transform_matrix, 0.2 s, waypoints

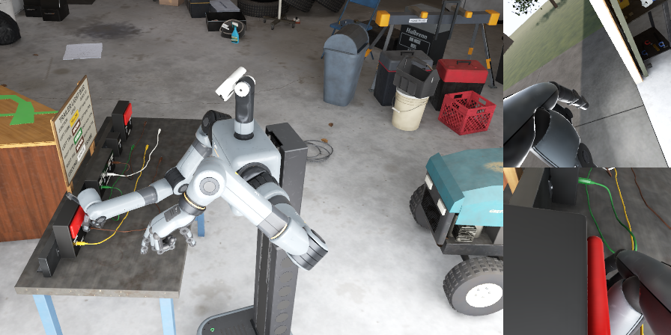R 616 -263 925, 45 3 -89, -64 -68 -35, 0, tips 12 35 107, 25 58 110, 6 45 63, -14 43 57. L 401 455 1426, 0 0 -100, -100 0 0, 71, tips 17 13 122, 29 -105 124, 6 -44 75, -13 -40 67. Base. Camera 517 1302 2251, -29 -77 -57, -94 34 3
right matrix: 0.622 -0.643 0.448 0.616 -0.730 -0.683 0.033 -0.263 0.284 -0.347 -0.894 0.925; gripper: 0.000; thumb: 0.012 0.035 0.107; index: 0.025 0.058 0.110; middle: 0.006 0.045 0.063; ring: -0.014 0.043 0.057
left matrix: -0.001 -1.000 0.000 0.401 -1.000 0.001 0.000 0.455 0.000 0.000 -1.000 1.426; gripper: 0.071; thumb: 0.017 0.013 0.122; index: 0.029 -0.105 0.124; middle: 0.006 -0.044 0.075; ring: -0.013 -0.040 0.067
base: 0.000 0.000 0.000

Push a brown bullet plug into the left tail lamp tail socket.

right matrix: 0.637 -0.620 0.458 0.610 -0.712 -0.701 0.040 -0.262 0.296 -0.352 -0.888 0.934; gripper: 0.002; thumb: 0.012 0.034 0.106; index: 0.025 0.059 0.109; ring: -0.013 0.043 0.057
left matrix: -0.001 -1.000 -0.001 0.402 -1.000 0.001 -0.001 0.455 0.001 0.001 -1.000 1.426; index: 0.029 -0.105 0.123
